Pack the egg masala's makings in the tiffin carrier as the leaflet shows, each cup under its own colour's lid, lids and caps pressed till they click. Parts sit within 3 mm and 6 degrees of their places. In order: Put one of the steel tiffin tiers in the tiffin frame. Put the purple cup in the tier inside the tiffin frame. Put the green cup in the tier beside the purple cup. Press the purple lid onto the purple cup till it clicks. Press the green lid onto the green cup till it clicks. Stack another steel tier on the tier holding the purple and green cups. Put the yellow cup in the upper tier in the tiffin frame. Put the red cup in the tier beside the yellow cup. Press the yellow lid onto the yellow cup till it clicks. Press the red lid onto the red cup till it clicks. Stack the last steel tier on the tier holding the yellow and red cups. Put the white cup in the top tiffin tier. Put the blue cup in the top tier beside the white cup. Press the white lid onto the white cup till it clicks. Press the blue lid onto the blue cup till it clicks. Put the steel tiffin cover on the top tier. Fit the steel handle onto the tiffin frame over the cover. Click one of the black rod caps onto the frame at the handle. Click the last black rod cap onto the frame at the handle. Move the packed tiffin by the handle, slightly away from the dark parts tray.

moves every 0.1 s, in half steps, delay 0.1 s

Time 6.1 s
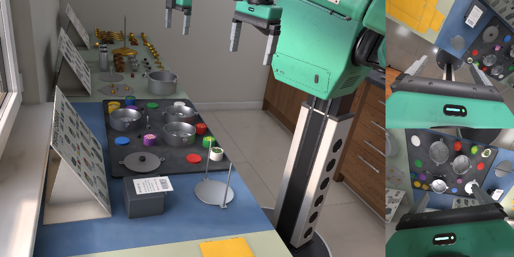C527 R495574602500600500559500419110e539513683 L545557464500600500441500581110e620522411

L561498407
L558498406e587506479
L559500408e588494487
L559498408e584504488
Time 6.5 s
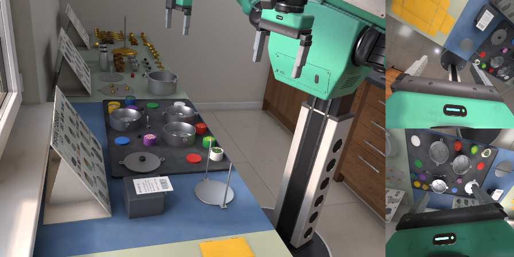C527 R495574601500600500559500419110e539513683 L557557444500600500441500581110e639526405

L558498411e574516490
L553498415
L548498423
L537500443
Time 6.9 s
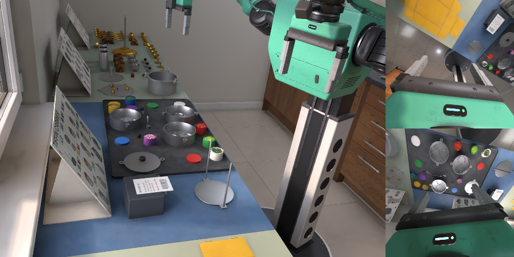C527 R495574601500600500559500419110e539513683 L569557424500600500441500581110e656528403

L524500464
L513498484
hold
L503498501
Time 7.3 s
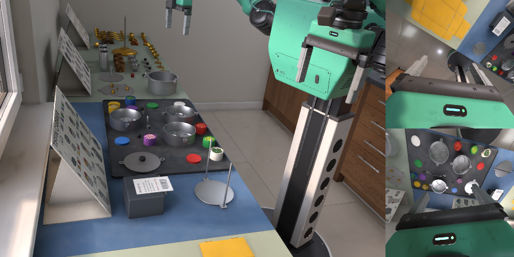C527 R495574601500600500559500419110e539513683 L574557415500600500441500581110e662531402

hold
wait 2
L503498503
L505496502
hold
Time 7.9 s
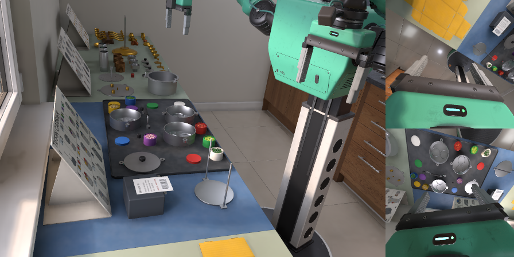C527 R495574601500600500559500419110e539513683 L574557415500600500441500581110e662530402

hold
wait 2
R499502503498504501500
R492504506497512499500e495512504
R485508511496520500500e494522507
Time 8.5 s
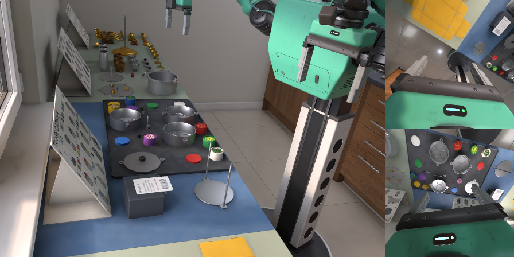C527 R495574601500600500558500418110e539513683 L575557415500600500441500581110e663530402

R478514514493528499500e495528509
R472520516493534499500e494536511
R467526518492540497500e489546511
R462532518490546496500e487552510
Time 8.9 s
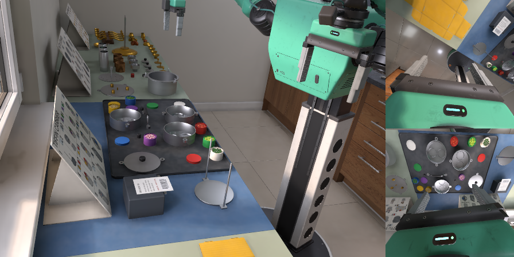C527 R490577604501600496541495409110e539519685 L575557416500600500441500581110e663531402

R458540518491552493500e485556511
R457546516492556492500e481556506
R453554513494558492500e475564502
R452558509494558492500e473562498
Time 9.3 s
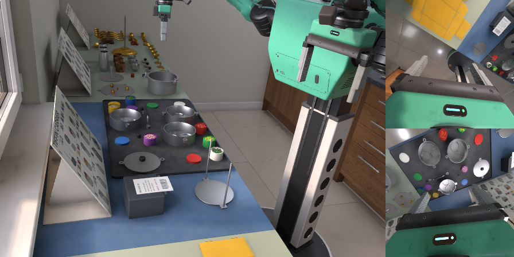C527 R481586607503599488504488401110e536530687 L575557416500600500441500581110e663531402

R452564505495560489500e468560492
R454566500500560489500e464556487
R455566495502558488500e460550482
R456564493504556490500e456544477
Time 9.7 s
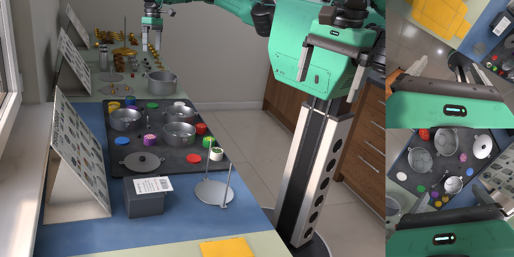C527 R470599608505599483460487409110e530542686 L575557416500600500441500581110e663531402

R457560490508552492500e456538473
R458558487508550494500
R460552488509546496500
R462544492512544497500e459522470
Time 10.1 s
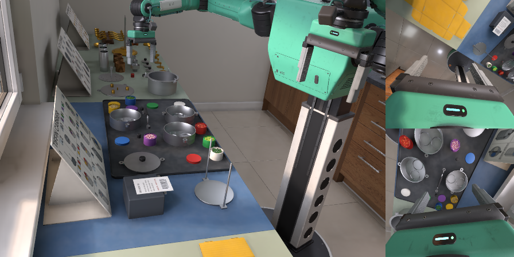C527 R460613606505599486428494431110e522550681 L575557416500600500441500581110e663531402

R463536494513540499500e460508467 Le498496501
R465530495512536502500e464500467 Le498498501
R465524495512534503500e465500469
R467520499512532503500e468500470
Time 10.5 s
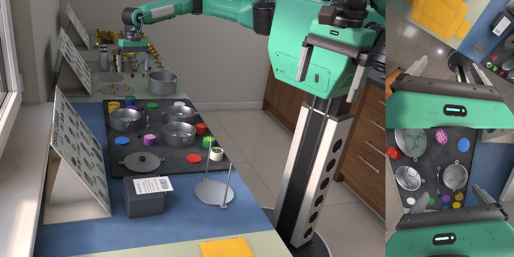C527 R452621605504600492411500454110e515553675 L575557416500600500441500581110e663530402

R475512502510524502500e475496478
R484506503506516504500e483496485
R492502501504510505500e489496489
R496500502503506503500
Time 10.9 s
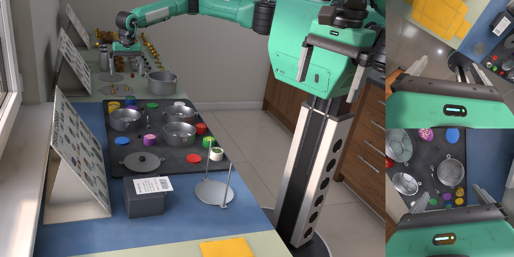C527 R446625605501600499404501472110e510552670 L575557415500600500441500581110e663530402

hold
R502498499500500500500
hold
hold
hold
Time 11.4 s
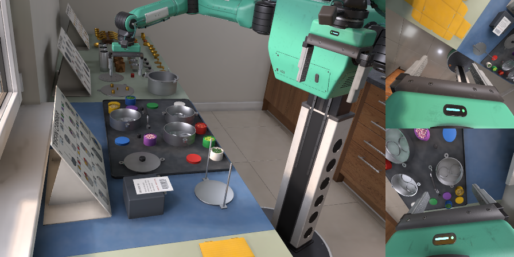C527 R445625605500600500403500474110e509552670 L575557416500600500441500581110e663530402

hold
R505496502
R505494502
hold
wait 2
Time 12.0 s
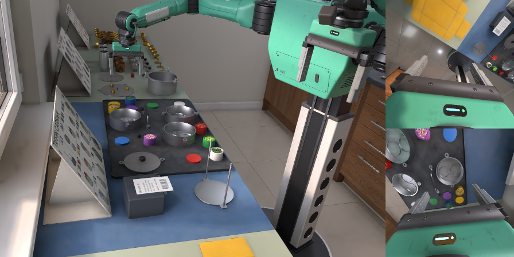C527 R446625605500600500403500474110e510552670 L575557416500600500441500581110e663530402

R497512497500500500460
R490528496500500500460
R481548495500500500460
R473566492500500500460
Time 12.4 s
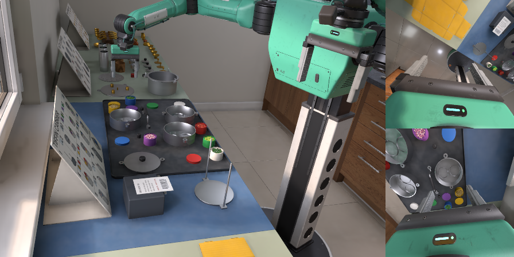C527 R444629604500600500403500474072e508552669 L575557416500600500441500581110e663530402

R467578490500500500464e465514458
R466584491e462516451
R465584489e462522446
R467586490
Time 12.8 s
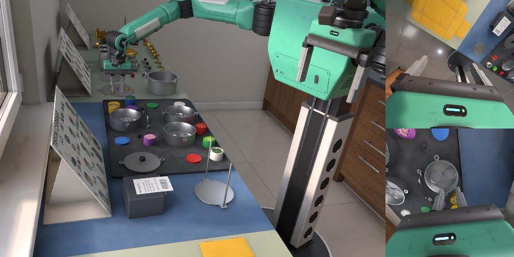C527 R436646602501600500403501474028e502555660 L575557416500600500441500581110e663530402

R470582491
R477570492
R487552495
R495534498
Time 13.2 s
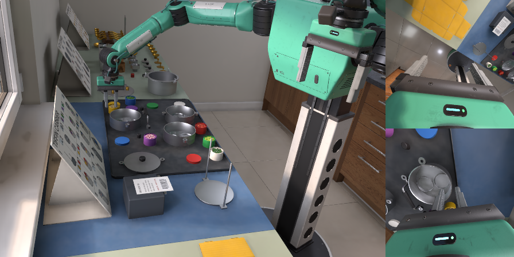C527 R430663600501600500403501474028e495562650 L575557416500600500441500581110e663530402

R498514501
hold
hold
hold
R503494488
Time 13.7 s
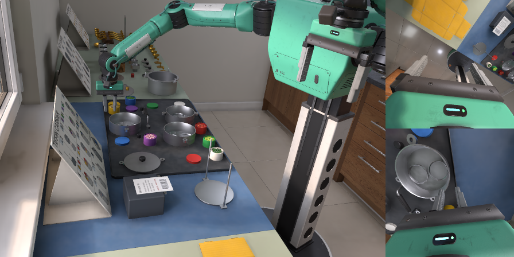C527 R429666600500600500403501474028e494564647 L575557416500600500441500581110e663530402

R505490476498502501500
R508488462498504501500
R508490458500506500500
R506498463
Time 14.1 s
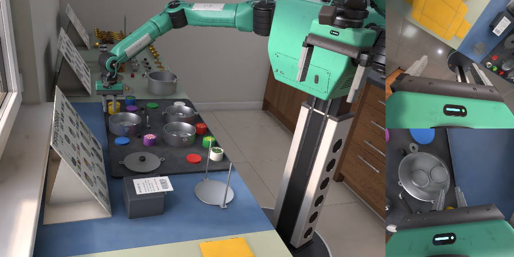C527 R430665596500600499403500475028e494564646 L575557416500600500441500581110e663530402

R505508476
hold
R504502498
hold
